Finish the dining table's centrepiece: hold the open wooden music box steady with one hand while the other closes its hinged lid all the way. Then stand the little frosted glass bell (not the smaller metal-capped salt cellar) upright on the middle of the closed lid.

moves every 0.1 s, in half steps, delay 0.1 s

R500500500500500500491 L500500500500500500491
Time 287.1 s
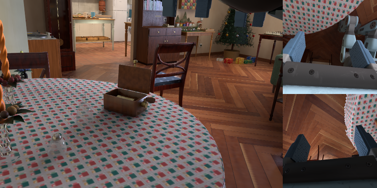C519 R597510473500600500416500445094e686479516 L528503400500600500584500555094e525487305

R494508501497506497500 L494506507500498500500
R485522501493514496488 L487516520500496500481e493500513
R472542504485526492500 L475530535500494500500e487500528
R460560505478540489491 L464544549500490500491e485494538
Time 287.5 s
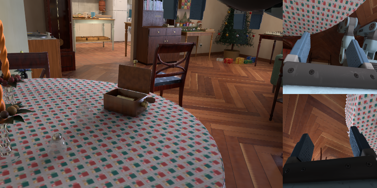C519 R594515473503600494411500455076e683482516 L525506404500600500582500557075e524486308

R450570504472548489500 L457552562500488500500e483486545
R446574502469550493491 L451558568500488500490e484478552
R446576502468550495500 L450560570502486500500e482488557
R444576503467552498492 L450562570502486500491e481496561
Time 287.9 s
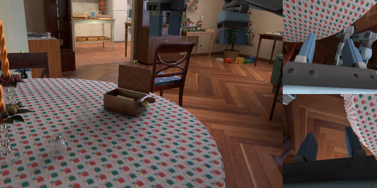C519 R582531474503595469400500491058e677497514 L515519419500600500576500565056e520483319

R440576502467552502500 L448564570502486500500e484490568
R437576504468552505491 L448562572501486502491e483498572
R437574504467552509500 L450562570500486502500e482510574
R436572503468552513491 L451566568500486500490e486510575
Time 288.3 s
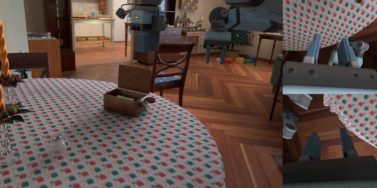C519 R569548475484584449405500531041e675513514 L504533434500600499569500573038e516483336

R436572503470552515500 L451566568502486500500e490508576
R435570505473552518500 L451564568502486500500e494506579
R433570505475554521500 L451566568501486502500e496510585
R433570505476554523500 L453568567501486502500
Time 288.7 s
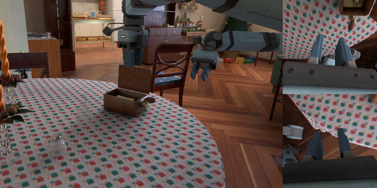C519 R554564476452568445425500566032e676530511 L493548450500600499560500580028e515485354

R431570504477552525500 L454570563502486500500
R431566504481552528500 L457568560502488500500
R437558504485548527500 L463564551501488502500
R446548502490542526500 L472556539500490502500e507528557
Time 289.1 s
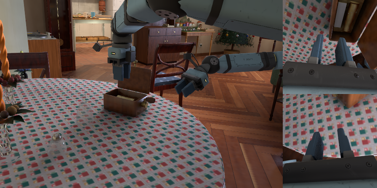C519 R541577477425551458451501587032e675542506 L485562461501600500553500585028e515491367

R457536500493534521500 L479544526500492500500e507522541
R468524496496524516500 L489534514e504516528
R482512498498514510500 L494522507501498502500
R494504499
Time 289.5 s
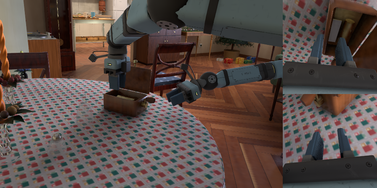C519 R532585476411538474472501596032e671549500 L481572467500600500549500587028e517496378

hold
hold
L500502498
L504516493
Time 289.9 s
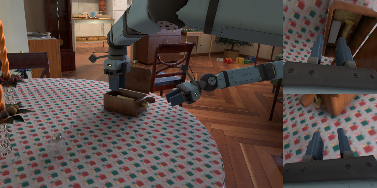C519 R532585476411537474473500596032e671549500 L481572466500600500549500587028e516496378

L505532489
L503544488
L502548490500498498500
L501538494
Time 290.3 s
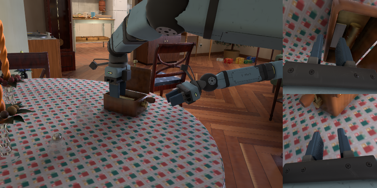C519 R532585476411537474473500596032e671549500 L482580464500600500548500588028e516500376

L500526498500500500500
L500512500
L500504500
hold
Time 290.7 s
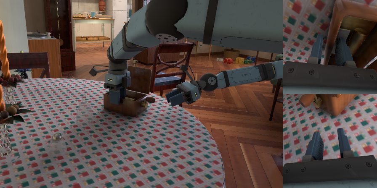C519 R532585476411537474473500596032e671549500 L482584464500600500548500588028e516502377

L500500500500500500472
hold
hold
hold
hold
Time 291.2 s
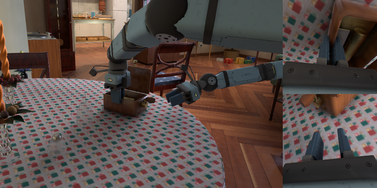C519 R532585476411537474473500596032e671549500 L482584464500600500549500587008e516502377

hold
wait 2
L509500496e499492496
L520500492e498486489
L532500487
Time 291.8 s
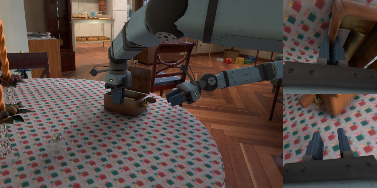C519 R532585476411537474473500596032e671549500 L483584463500600500548500588008e516502377

L538500486
L539500485
L536500486
L527500490
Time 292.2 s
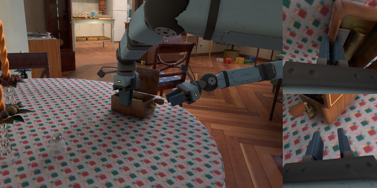C519 R532585476411537474473500596032e671549500 L492584460500600500548500588008e515499371

L520500494500500500520
L509500496
L504500499
L500500500
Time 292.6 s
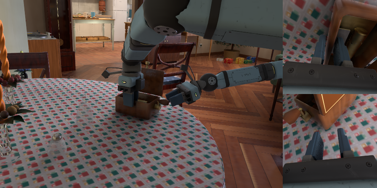C519 R532585476411537474473500596032e671549500 L494584459500600500548500588028e514498369

L500498500500502500500
L500484500500510500500
L500464502502522500505
L500440502502534500500e501472488
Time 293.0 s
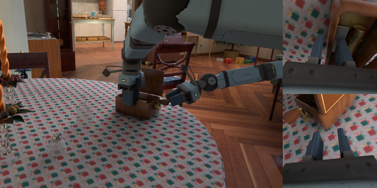C519 R532585476411537474473500596032e671549500 L494580459500600500555500583033e514497368

L501424502500546500500
L504414507498552500500
L507412514498554500504
L510414525500554500500e507466512
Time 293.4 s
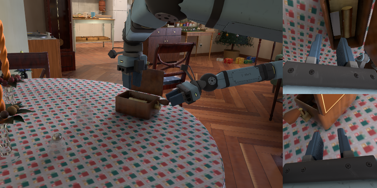C519 R532585476411537474473500596032e671549500 L495562461500600500583500556037e515491366

L516420535500554500503
L523428549500554500500
L527438558500554500500
L531454567500554500500
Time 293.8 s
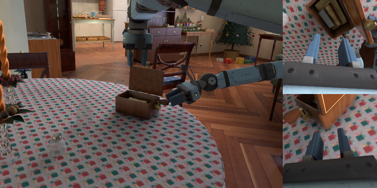C519 R532585476411537474473500596032e671549500 L500545471500600500598500518040e517485373

L535468576500556500500e522488573
L539484579500554500500e525492576
L539500579500552500500
L531518567502548500500
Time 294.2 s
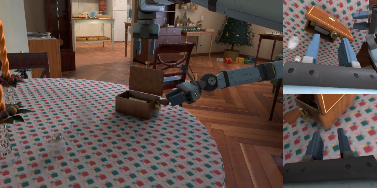C519 R532585476411537474473500596032e671549500 L509541488501600500597499476040e523484390

L523530551502540500500
L513530530500530500500
L507526514500520500500
L503516505502510500500
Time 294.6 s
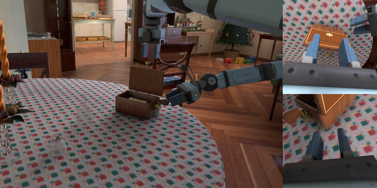C519 R532585477411537474473500596032e671549500 L512547496501600500588499453040e525489397

hold
hold
hold
R486506490502500500500 L496512493
R473510483 L489526485e495502488
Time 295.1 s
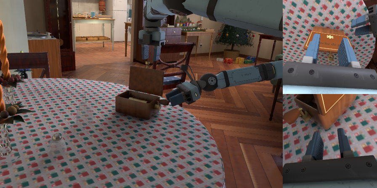C519 R532585476411537474473500596032e671549500 L512548496500600500588500452040e525489397

R464512479 L487534478500498502500
R461508481500500500500 L490532481
R465506481 L494528484
R470504487 L493520488
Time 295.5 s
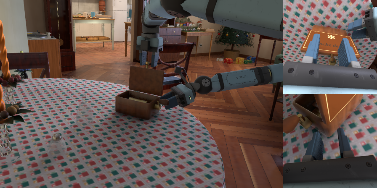C519 R524587472411537474472499596032e662552488 L510555492499600500588501452040e523492394

R479502493500498500500
R487502495
R492502498
hold
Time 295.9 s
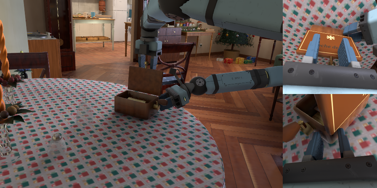C519 R520587470411537473471500596032e660553484 L509557490499600500588501452040e523492393

hold
hold
L491502487499500498500
R496500501 L481504475
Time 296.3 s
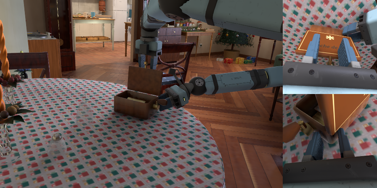C519 R520588470411537473471500596032e659553484 L508557489500600500588500452040e522492392

L476506463
L475508457
R498500500 L474514453e484502453
L475522451e485502457
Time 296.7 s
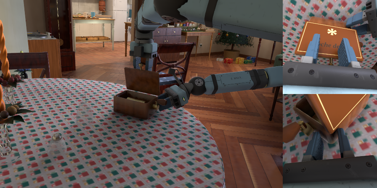C519 R519588470411537473471500596032e659553483 L503559480500600500588500452040e519493384

L476532453e487510460
R498500500500502500497 L479540460e489514467
R498500500500502500509 L483542467e491516475
L487542476e494518482
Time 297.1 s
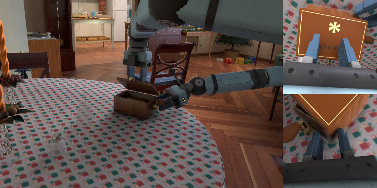C519 R519588470411537474472499596030e659553483 L498567471500600500588499452040e516496376

R496500499 L491538486e498512491
L494532490
L497524495
L499518496
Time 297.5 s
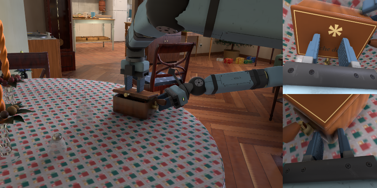C519 R519588470411537474472500596032e659553483 L497574469500600499588499452040e516498375

L500512500
L500508500
R498500500 L500506500
L498508500
L500510500
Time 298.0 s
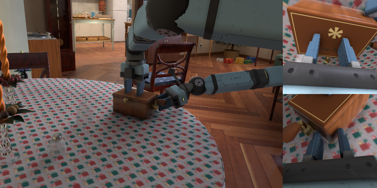C519 R519587470411537474472499596032e659553483 L497576469500600500588500452040e516500375

R496502499
L500512500
hold
hold
R513500505 L500494500500490498505
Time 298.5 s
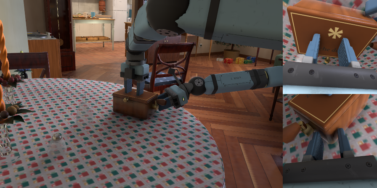C519 R519587470411537474472499596032e658553483 L497576469500600500588500453040e516500375

R535494510500500500520 L502474499500478498511
R558482514 L507446497500466500500
R575468512 L516424494498456500505e501458486
R584460512500498498500e560430594 L526424488498452500500
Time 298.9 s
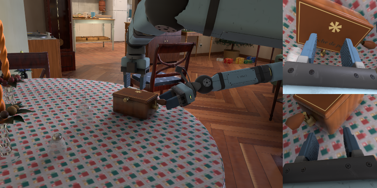C519 R530584473411537475472499596052e668545499 L499566468501600500597499476056e516494373

R584456510e572468577 L533432483500452500506
R585450506 L549450475500450500500
R587442506 L565468468498448500506
R585436506 L567502469498448500500
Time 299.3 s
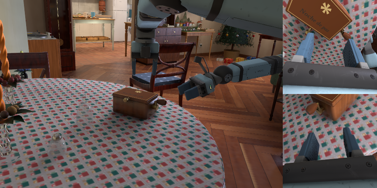C519 R549572474411538474472499596052e686544513 L509554463500600500599500515068e515487365

R581436505 L563538470500446500500
R573442505 L551564475500446500500e496510489
R565448503 L537576482499446498500e498514501
R551458502 L525582490500446498500e498520510
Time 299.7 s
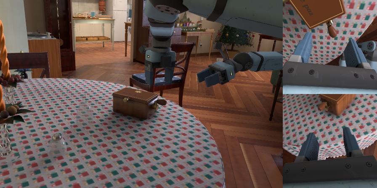C519 R564561475411538474472499596052e698544519 L520564457500600500587500549068e515488362

R534470502 L516586494500448500500
R518482502 L505582497500452500500
L496574501500456500500
L493556504500464500500
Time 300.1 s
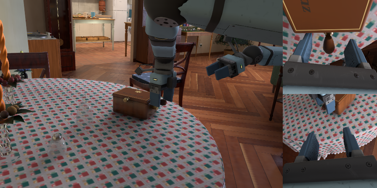C519 R571555475411538474472499596052e705542523 L522584456500600499559500581068e514496366

L490540506500474500500
L485522511500482500500e502506517
L477506517500488500500e503502521
L473500520500492500500e503502515
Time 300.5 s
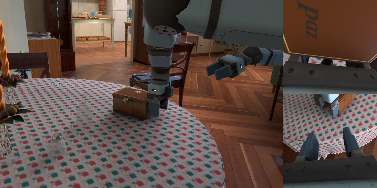C519 R571555475411538474472499596052e705542523 L520590458500600499546500589068e514498369

L466500521502494500500e503504515
L463500518502500500500
L464500514500506500500
L470500507500508500500
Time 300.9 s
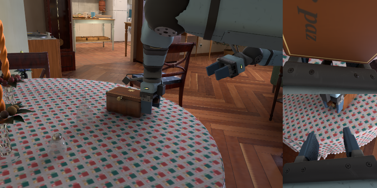C519 R571555475411538474472499596052e705542523 L511590463500600500545500589068e515500373

L476500505500508500500
L485500501
L494500501500502500500
L498500500
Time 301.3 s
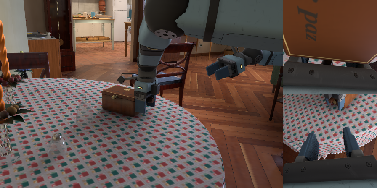C519 R571555475411538474472499596052e705542523 L508590463500600500548500588068e515500373

hold
L500500500500500500493
L502486499
L505464497500500500486
L508436494e499470479
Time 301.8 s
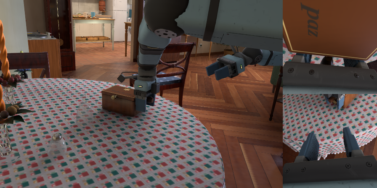C519 R571555475411538474472499596052e705542523 L508586463500600500548500588054e515499372

L508412492500500500493e500456473
L488404483e500458467
L463408473500500498493e499468454
L435434462e498482458
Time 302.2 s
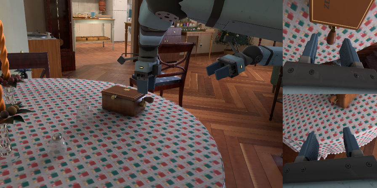C519 R571555475411538474472499596052e705542523 L506566459500600500548500588040e515490364

L412464456
L400484454
L398496453
L398504453e497510487
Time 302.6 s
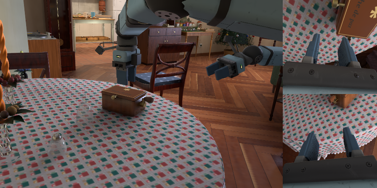C519 R571555475411538474472499596052e705542523 L485560449501600500548499587040e514492356

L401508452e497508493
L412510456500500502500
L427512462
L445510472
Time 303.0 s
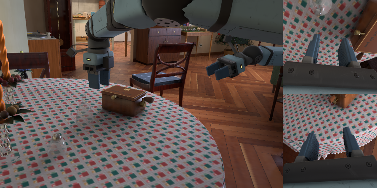C519 R571555475411538474472499596052e705542523 L465562439501600500548499587040e513494355

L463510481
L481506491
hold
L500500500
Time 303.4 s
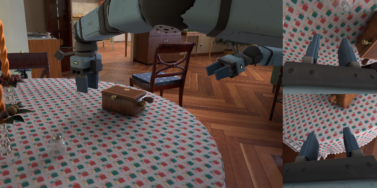C519 R571555475411538474472499596052e705542523 L460564437501600500549500587040e513496355

hold
L498500500
L490496508
L481490520
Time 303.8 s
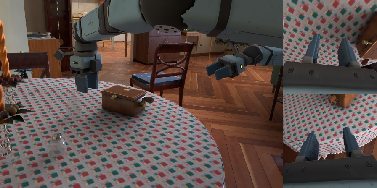C519 R571555475411538474472499596052e705542523 L459563437500600500548500587040e513496356

L470492532e503500558
L460498538
L465504535500500502500
L474508525
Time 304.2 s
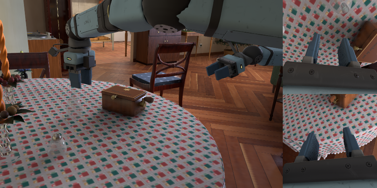C519 R571555475411538474472499596052e705542523 L451563445500600500548500588040e515498370

L487506513
hold
hold
hold
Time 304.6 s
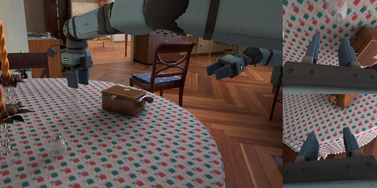C519 R571555475411538474472499596052e705542523 L450564447500600500548500587040e515499373

L490508508
L482518516
L476532525
L471538528
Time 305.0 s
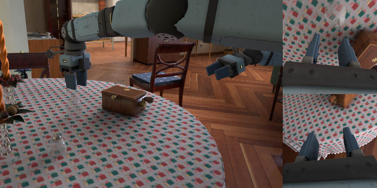C519 R571555475411538474472499596052e705542523 L446567450500600500548500588040e517504381

L476540523
L484538515
L492530508
L497522503
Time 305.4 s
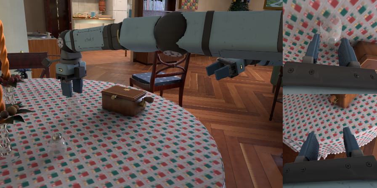C519 R571555475411538474472499596052e705542523 L442575453500600500548500588040e523515396

hold
hold
L500500500500500500468
hold
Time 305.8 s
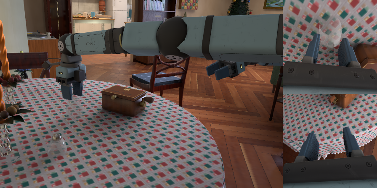C519 R571555475411538474472499596052e705542523 L442577454500600500549500587036e523516397

hold
L500500500
hold
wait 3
L500486500
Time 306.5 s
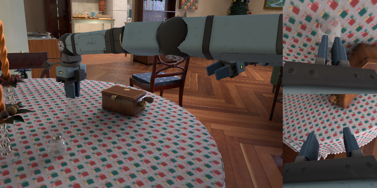C519 R571555475411538474472499596052e705542523 L442576454500600500548500587011e523516397

L503466503
L511442505
Re502500500 L522424511e483436459
L540422520e484432455
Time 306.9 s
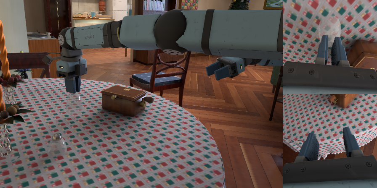C519 R571555475411538474472499596052e705542523 L444567455500600500548500587011e520506390

L557428528e487436460
L570440535e494442466
L577452539
L582464542
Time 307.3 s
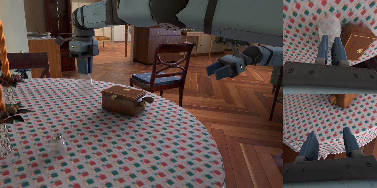C519 R571555475411538474472499596052e705542523 L458553461499600500548500587011e518493382

L584476543
L581490542e504478499
L573500538e505482505
L560512531e503496507
